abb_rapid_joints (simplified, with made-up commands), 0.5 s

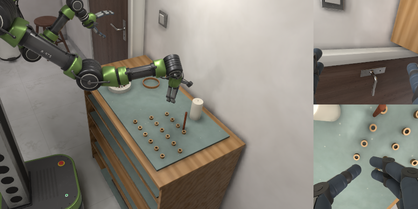R joints 11 42 59 33 -78 124, 744 -289 1021, 0 1 -100, -71 -70 0, 13, tips 0 -16 145, 12 14 146, -12 15 146. L joints 12 2 132 0 -106 0, 576 326 1161, 91 19 -38, -37 -8 -93, 126, tips 0 75 145, 12 -74 147, -12 -74 147. Torso joints 731. Base. Camera 229 -1209 1825, 33 70 -63, 92 -37 6
T_ROB_R: MoveAbsJ [11.0,42.0,58.7,33.2,-77.6,124.0], v10, fine, tool0;
T_ROB_R: g_MoveTo 13.4;
T_ROB_R: Set_thumb [0.0,-15.7,145.5];
T_ROB_R: Set_index [11.5,14.4,146.2];
T_ROB_R: Set_middle [-11.5,15.3,146.4];
T_ROB_L: MoveAbsJ [12.2,2.1,132.2,0.3,-106.2,0.2], v10, fine, tool0;
T_ROB_L: g_MoveTo 126.1;
T_ROB_L: Set_thumb [0.0,75.2,145.4];
T_ROB_L: Set_index [11.5,-74.1,146.5];
T_ROB_L: Set_middle [-11.5,-74.1,146.5];
Set_torso [731.2];
Set_base [0.0,0.0,0.0];

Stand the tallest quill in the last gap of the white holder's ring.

T_ROB_R: MoveAbsJ [16.9,55.7,30.6,33.9,-62.8,119.7], v300, fine, tool0;
T_ROB_R: Set_thumb [0.0,-15.6,145.5];
T_ROB_R: Set_index [11.5,14.5,146.2];
T_ROB_R: Set_middle [-11.5,15.4,146.3];
T_ROB_L: MoveAbsJ [12.3,2.0,132.3,0.4,-106.2,0.2], v10, fine, tool0;
